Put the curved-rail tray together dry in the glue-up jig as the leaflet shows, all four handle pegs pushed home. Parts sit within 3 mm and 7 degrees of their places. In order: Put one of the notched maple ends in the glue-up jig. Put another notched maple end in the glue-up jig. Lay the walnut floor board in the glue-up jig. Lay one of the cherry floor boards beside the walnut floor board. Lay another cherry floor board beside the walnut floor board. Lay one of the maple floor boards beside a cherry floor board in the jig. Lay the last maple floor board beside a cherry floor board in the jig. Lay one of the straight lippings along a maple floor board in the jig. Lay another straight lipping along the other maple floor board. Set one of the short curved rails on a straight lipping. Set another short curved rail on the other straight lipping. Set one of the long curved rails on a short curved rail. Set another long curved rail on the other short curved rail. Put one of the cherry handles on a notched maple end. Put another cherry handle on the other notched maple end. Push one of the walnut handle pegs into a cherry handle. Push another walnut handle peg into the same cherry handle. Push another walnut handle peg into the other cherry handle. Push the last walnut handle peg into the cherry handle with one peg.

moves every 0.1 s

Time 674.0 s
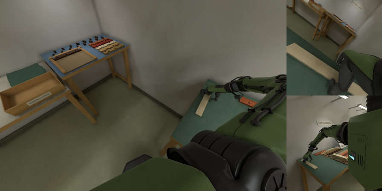C551 R617644359500600500422500562030t516515607i516578607m506543574r490540566e609555296 E477552

hold
R500504500e500503501
R500510500e500510501
R500515500e500515501
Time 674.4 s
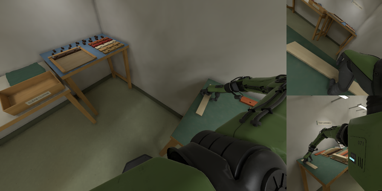C551 R617644359500600500422500562030t516515607i516578607m506543574r490540566e609554296 E477552

R500515500e499515501
R500509500e499509501
hold
hold
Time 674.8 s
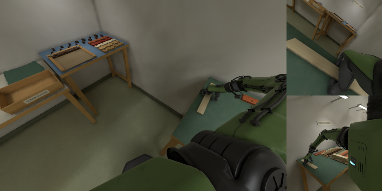C551 R617643360500600500422500562030t516516607i516578607m506543574r490540566e609554296 E477552

Rt500502499i500498500
Rt500505499i500495500
hold
Rt501505500i501495500
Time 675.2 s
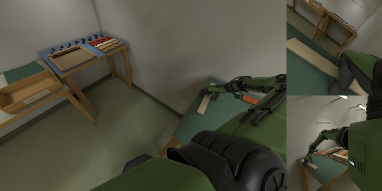C551 R617643359500600500422500562024t516520606i516574607m506543574r490540566e609554296 E477552

Ri501495500
Rt500498501i500498501
Rt500500499i500499500r500500499
Rt500504499i500496499m500500497r500500497
Rt501507498i501494498
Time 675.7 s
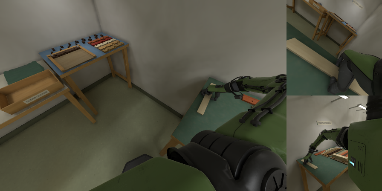C551 R617643359500600500422500562022t516521606i517572607m506544572r490540564e609554296 E477552

Rm500500497r500500497
Rt501508499i501492499m500500497r500500497
Rm500500497r500500497
Ri501492498m500500497r500500497
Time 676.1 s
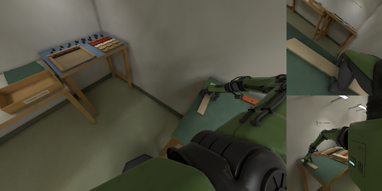C551 R617643359500600500422500562021t516521606i517572607m506544569r490540561e609554296 E477552

Rm500500497r500498499
Rr500498499
Rr500498499
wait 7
R500500499
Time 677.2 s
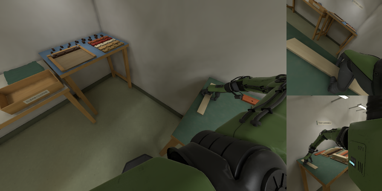C551 R617643359500600500422500562021t516521606i517572607m506544566r490538559e609554296 E477552

R500496499e500495500
R500488500e500487500
R499479500e499480501
R499472499e499477502
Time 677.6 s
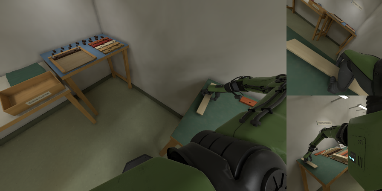C551 R617643359499600500421500562021t517521607i517572607m506544566r490538559e609556296 E477552

R499470499e499476502
R499474499500500499500e499477502
R499476499e499477501
R499476499e500478500
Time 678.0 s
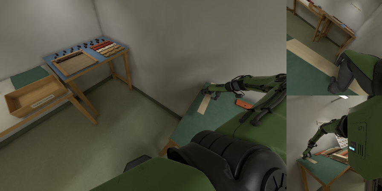C551 R617642359499600499421500561021t517521607i517572607m506544566r490538559e609555296 E477552

R499478499e500478500
R499483498e501479499
R499491498
hold
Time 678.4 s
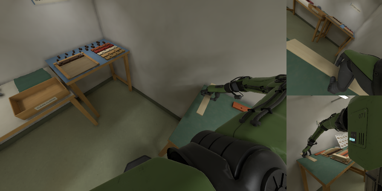C551 R617644359500600500421500562021t517521607i517572607m506544566r490538559e609554296 E477551

hold
R500499501
hold
hold
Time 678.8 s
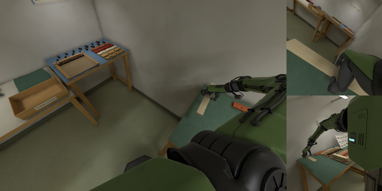C551 R617643359500600500421500562021t517521607i517572607m506544566r490538559e609554296 E477552

B500500497
B499500489
B498500478
R501499498 B498500467
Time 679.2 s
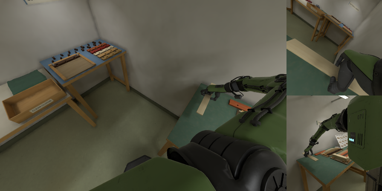C551 R617643359500600500421500562021t517521607i517572607m506544566r490538559e608554297 E477552

B497500457
B496500449
R501499499 B495500442
B495500435
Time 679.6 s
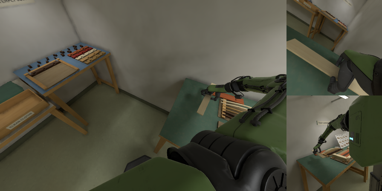C551 R618643359500600500421500562021t517521607i517572607m506544566r490538559e607554299 E477552

B495500429
R500500499 B495500424
B494500421
R500499499 B494501420
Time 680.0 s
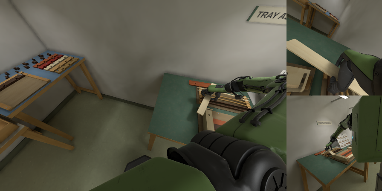C551 R618644359500600500421500562021t517521607i517572607m506544566r490538559e607554299 E477552

B494501419
B494501420
B494500423
B494500427
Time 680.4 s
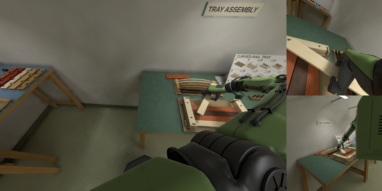C551 R618643359500600500421500562021t517521607i517572607m506544566r490538559e607555299 E477552

B495500431
B496500438
B496500446
R498500501 B496500454
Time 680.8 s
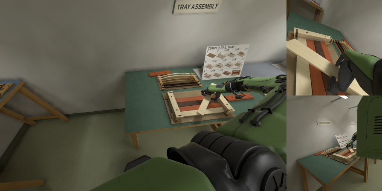C551 R618643359500600500421500562021t517521607i517572607m506544566r490538559e609555296 E477552

B497500463
R498499500 B498500473
R498499501 B499500483
R498499502 B500500493
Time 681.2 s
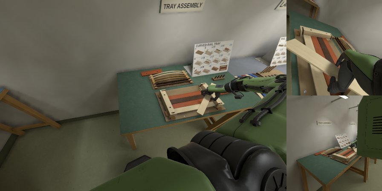C551 R617643359500600500421500562021t517521607i517572607m506544566r490538559e609554296 E477552

hold
hold
hold
hold
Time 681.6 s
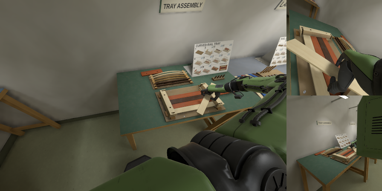C551 R617643359500600500421500562021t517521607i517572607m506544566r490538559e609554296 E477552

R493500507499505500500
R485501514498509500500
R479500520497513500500
R477499522497515500500
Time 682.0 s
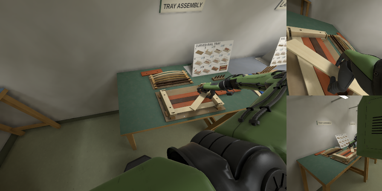C551 R611644365500600496431502573021t517521607i517572607m506544566r490538559e608552298 E477552

R476497523497516500500
R476496523496516500500
R476494523496516500500
R476493523497515500500
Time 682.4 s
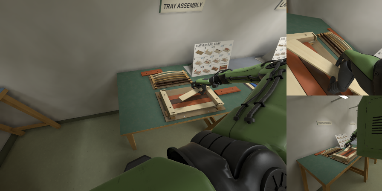C551 R601642374498600491448507585021t517521607i517572607m506544566r490538559e603547305 E477552

R477493522497515500500
R478494521497515500500
R478494521497514500500
R480495519497513500500
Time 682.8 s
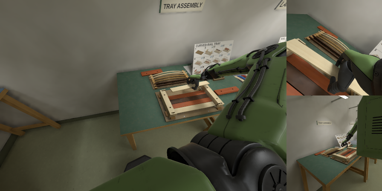C551 R591639384496599486470512595021t517521607i517572607m506544566r490538559e595542313 E477552

R485497514498510500500
R491498509499506500500
R496499504500503500500
hold
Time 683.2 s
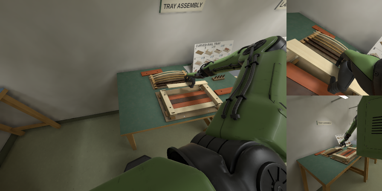C551 R587639387495599485479513597021t517521607i517572607m506544566r490538559e590540318 E477552

hold
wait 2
R499500499
hold
R499500500
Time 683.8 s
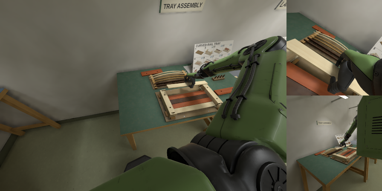C551 R587639387495599486478513597021t517521607i517572607m506544566r490538559e590540318 E477552

R499500500
hold
hold
hold
R500502500
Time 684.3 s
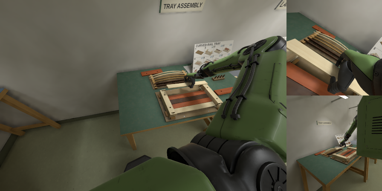C551 R587639387495599486478513597021t517521607i517572607m506544566r490538559e590540318 E477552

R500509500e500509500
R500517500e500517500
R500523500e499521501
R500525501e499523501
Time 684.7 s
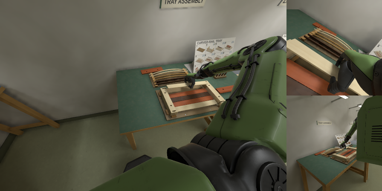C551 R587640387495599485479513597021t517521607i517572607m506544566r490538559e590539318 E477552

R500522501e499522501
R499515501e500517500
R500506500
hold
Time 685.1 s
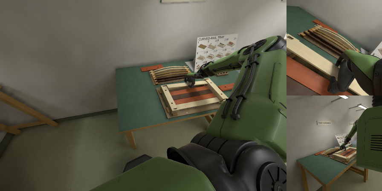C551 R587639387495599485478513597021t517521607i517572607m506544566r490538559e589540318 E477552

hold
R499500499
hold
hold
R501499500
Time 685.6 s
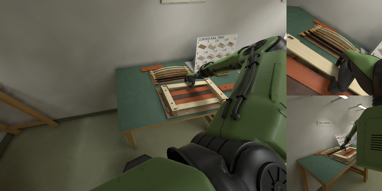C551 R587639387495599485478513597021t517521607i517572607m506544566r490538559e590540318 E477552

R502498500
hold
R501499500
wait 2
R500500500
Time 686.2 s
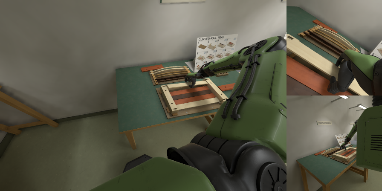C551 R588639387495599485478513597021t517521607i517572607m506544566r490538559e590540317 E477552

R500505500e499505500
R500512500e499513500
R500518500e500519500
R500517500e500518500
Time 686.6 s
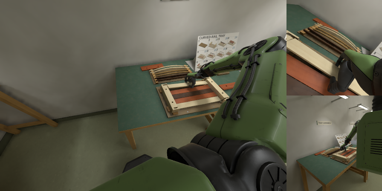C551 R588639387495599485478513597021t517521607i517572607m506544566r490538559e590540317 E477552

R500510500e499512500
Re499504500
hold
hold
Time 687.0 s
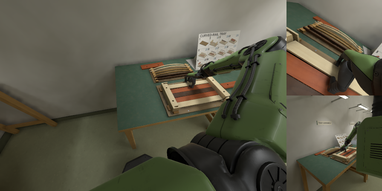C551 R588639387495599486478513597021t517521607i517571607m506544566r490538559e590540318 E477552

hold
R500501500t500506498i501494498
Rt500502500i500498500
Rt500499500i500501500
